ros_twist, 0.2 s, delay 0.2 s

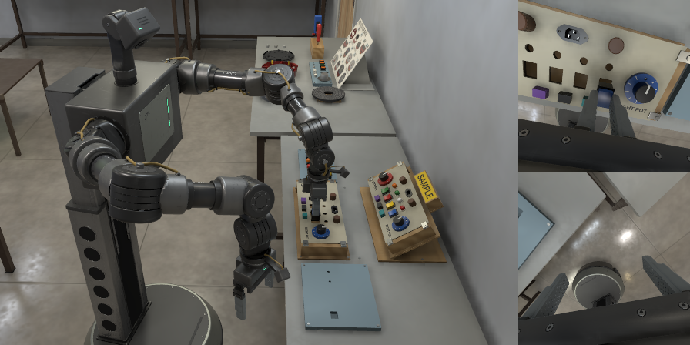R 535 -404 179, 0 0 -100, -32 -95 0, 110. L 611 83 96, 0 0 -100, 22 -97 0, 18. Camera 738 -1207 1069, -20 82 -54, 97 24 0

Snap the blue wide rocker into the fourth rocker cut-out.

right_twist: {linear: {x: 0.000, y: 0.000, z: 0.000}, angular: {x: 0.00, y: 0.00, z: 0.00}}
right_gripper: {position: 0.110}
left_twist: {linear: {x: 0.003, y: 0.003, z: -0.002}, angular: {x: 0.00, y: 0.00, z: 0.00}}
left_gripper: {position: 0.000}
